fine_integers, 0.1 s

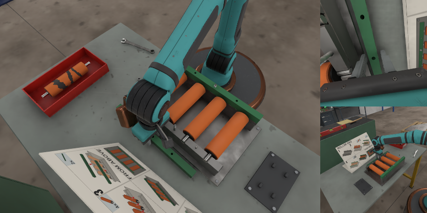R 674 266 20, 0 0 -100, 98 22 0, 36. Camera 784 497 650, -27 -43 -86, -83 55 -2
67439,26649,2010,19603,24522,7,3559

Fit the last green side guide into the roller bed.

67439,26684,1966,19604,24526,-3,0
